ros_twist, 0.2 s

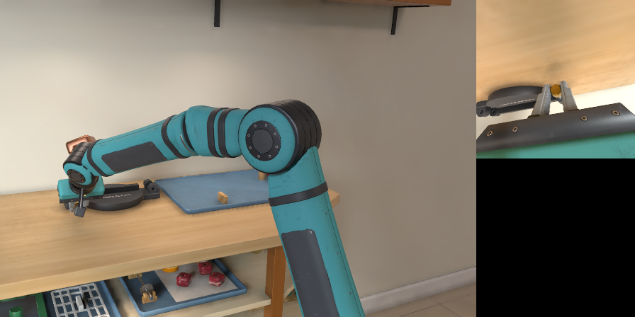R 931 128 40, 65 -18 -74, 26 96 0, 21. Camera -286 674 530, 70 -66 -26, -68 -73 4

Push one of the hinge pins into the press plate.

twist: {linear: {x: 0.008, y: -0.005, z: -0.006}, angular: {x: 0.00, y: 0.00, z: 0.00}}
gripper: {position: 0.000}
